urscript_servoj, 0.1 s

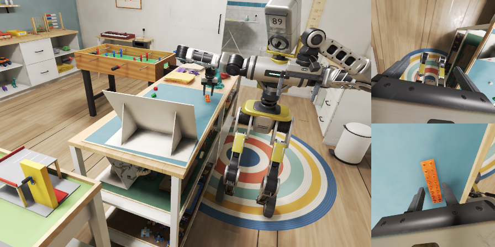R joints 151 82 51 123 96 68 -49, -191 -407 45, 0 0 -100, -33 94 0, 43. L joints 107 21 -70 91 -72 115 -104, 398 67 347, 0 0 -100, 0 -100 0, 110. Torso joints 354. Base. Camera 1310 -65 667, -82 -27 -50, -34 94 5
servoj([2.6390, 1.4373, 0.8923, 2.1435, 1.6836, 1.1838, -0.8480]) # right
rq_move(155) # right
servoj([1.8695, 0.3748, -1.2204, 1.5886, -1.2538, 2.0080, -1.8066]) # left
rq_move(0) # left
set_torso([0.354])
set_base([0.000, 0.000, 0.0000])

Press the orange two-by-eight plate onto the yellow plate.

servoj([2.6415, 1.4410, 0.8965, 2.1436, 1.6902, 1.1794, -0.8516]) # right
rq_move(154) # right
set_base([0.000, 0.000, -0.0003])
